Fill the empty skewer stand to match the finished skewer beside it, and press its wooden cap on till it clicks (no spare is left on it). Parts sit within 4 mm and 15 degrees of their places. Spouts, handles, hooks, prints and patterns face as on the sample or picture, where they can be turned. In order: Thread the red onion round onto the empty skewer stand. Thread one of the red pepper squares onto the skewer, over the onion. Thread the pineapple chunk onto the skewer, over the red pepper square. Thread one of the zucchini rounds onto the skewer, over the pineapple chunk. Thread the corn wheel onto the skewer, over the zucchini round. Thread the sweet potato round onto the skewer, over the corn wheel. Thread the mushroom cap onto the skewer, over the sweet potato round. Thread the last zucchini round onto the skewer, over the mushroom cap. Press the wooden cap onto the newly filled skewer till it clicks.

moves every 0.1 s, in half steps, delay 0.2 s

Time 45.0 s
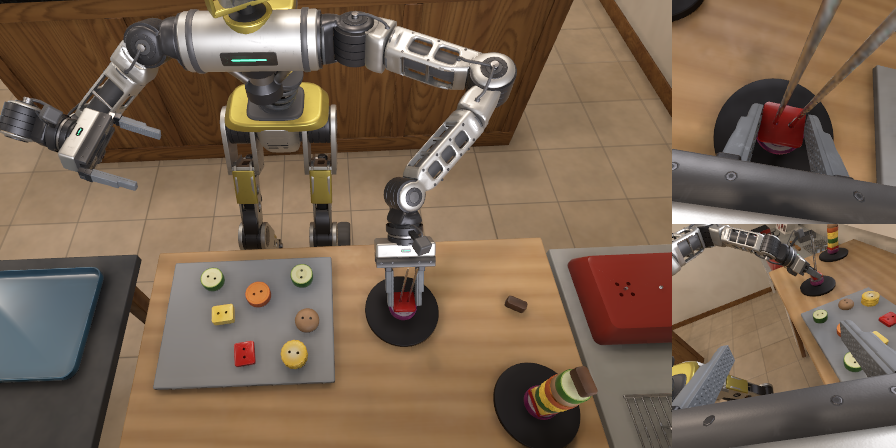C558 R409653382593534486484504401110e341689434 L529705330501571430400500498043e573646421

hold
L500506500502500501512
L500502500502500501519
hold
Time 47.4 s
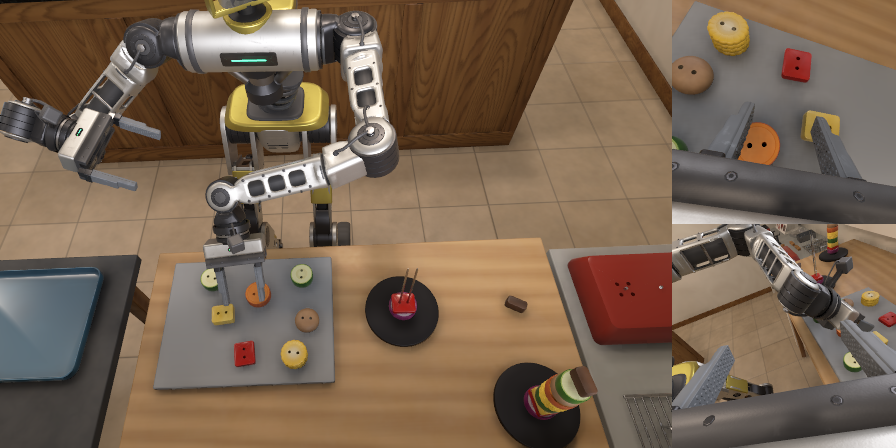C558 R409653382593534486484504401110e341689434 L446703331509572431401500487059e514649383

L470500495
L488498498
hold
hold
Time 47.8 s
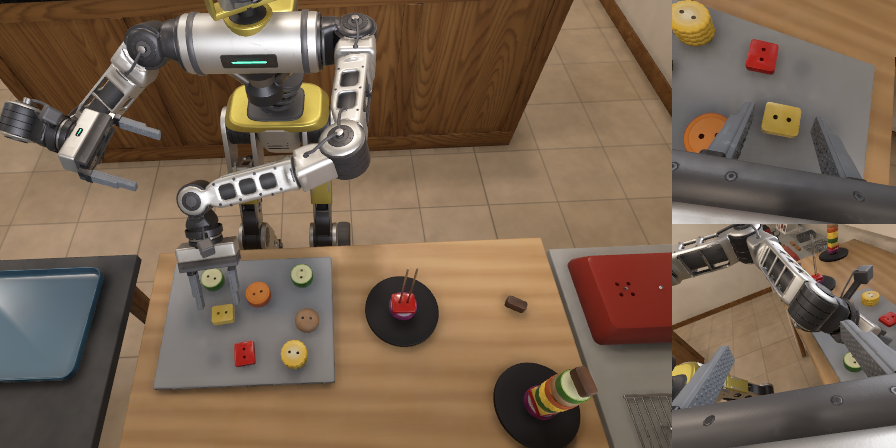C558 R409653382593534486484505401110e341689433 L436703330510572432401500487059e501650383

hold
L500510494500500500497
L500522487
L501530485
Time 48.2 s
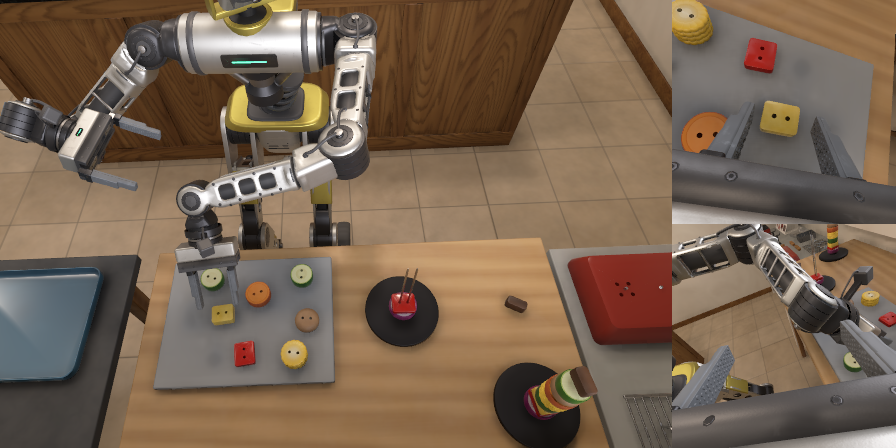C558 R409653382593534486484505401110e341689434 L436704330509572431401500487059e500651383

L502532488
L500530494
L499526497
hold
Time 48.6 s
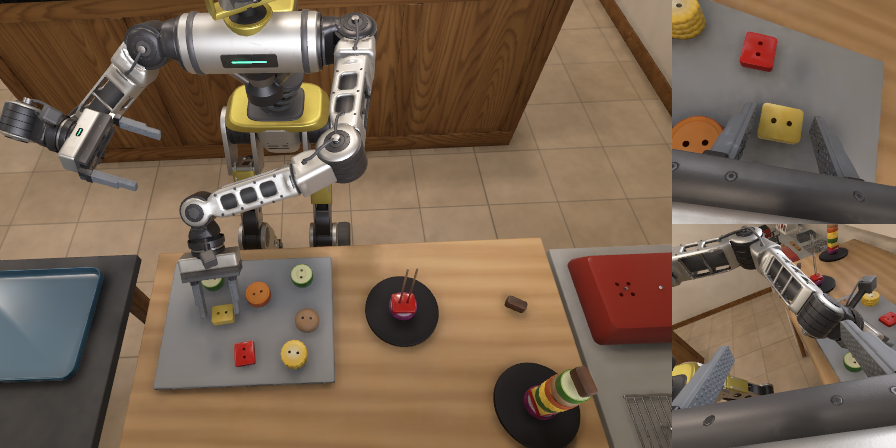C558 R409653382593534486484505401110e341689434 L437710327509572431401500487056e499654383

L500504500
hold
hold
L500500500500498500483
hold
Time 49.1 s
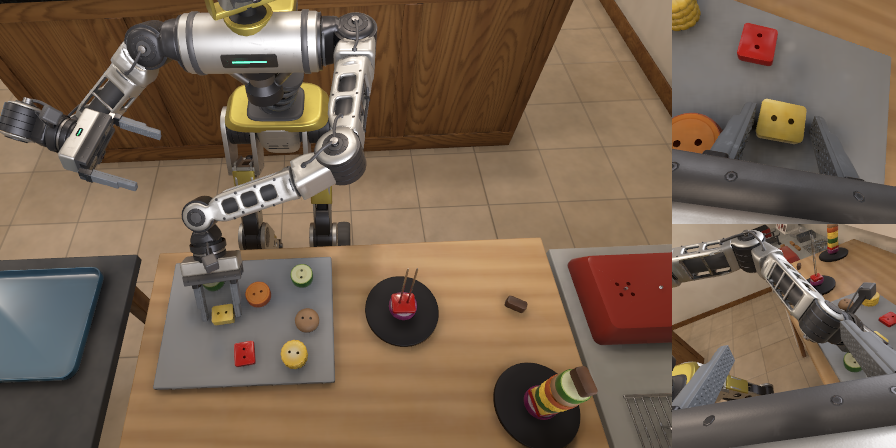C558 R409653382593534486484505401110e341689434 L436712327509572431401500487056e499656384

L500500500
hold
L500498500500502500497
L500484500
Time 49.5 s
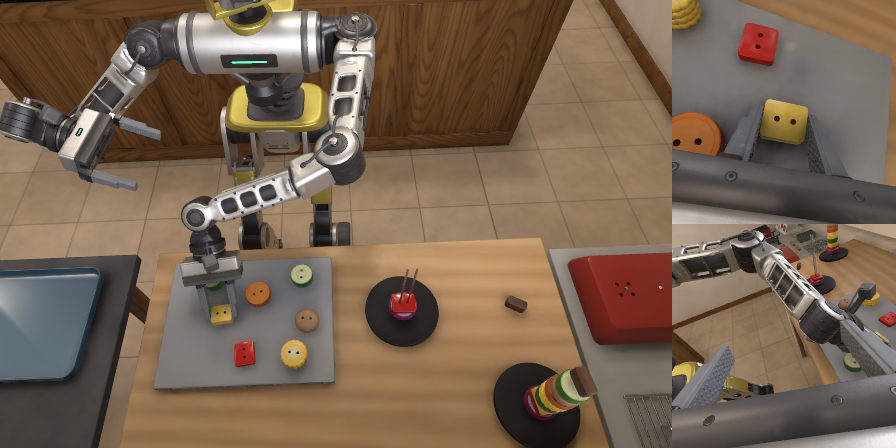C558 R409653382593534486484505401110e341689434 L436712327510572432401500486042e498656384

L502466501
L510444502
L522432504500502500500
L553434507
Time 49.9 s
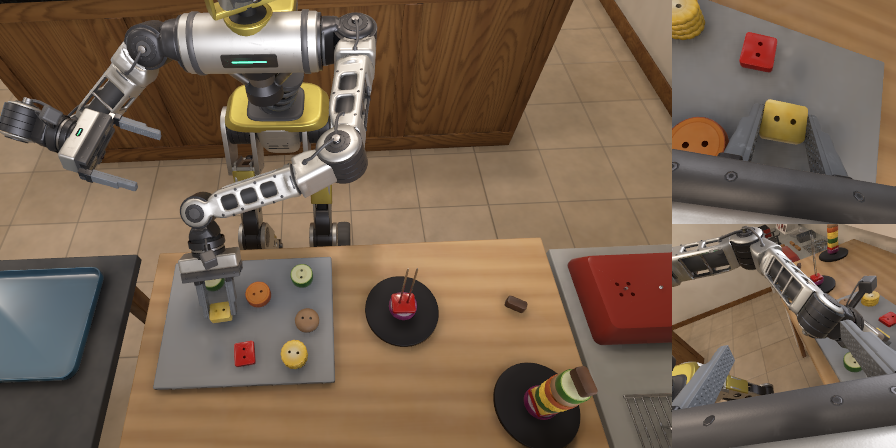C558 R409653382593534486484505401110e341689434 L437708327509572431401500487042e499654383

R500500500 L581444513500502500500
L601450516500504500500
L608452519500504500500e613462519
L612452521
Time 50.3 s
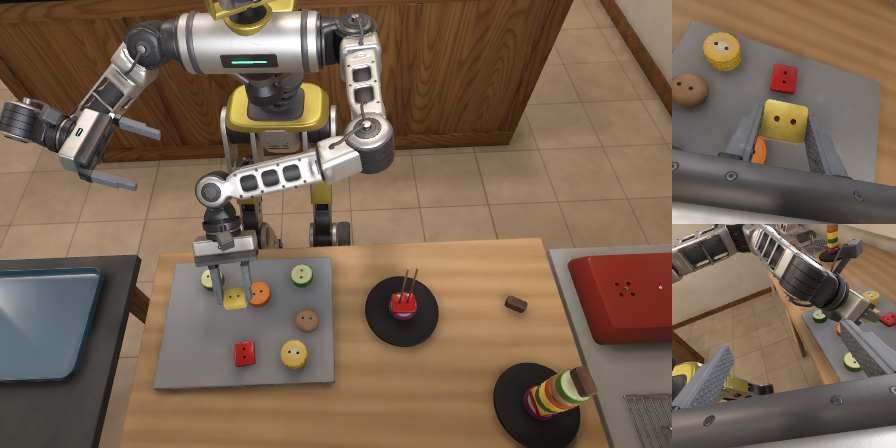C558 R409653382593534486484505401110e341689434 L449694329508572431401500489042e512646383

L612454521500502500500
L612456521500504500500
L612454521501504498500
L612452521501504498500
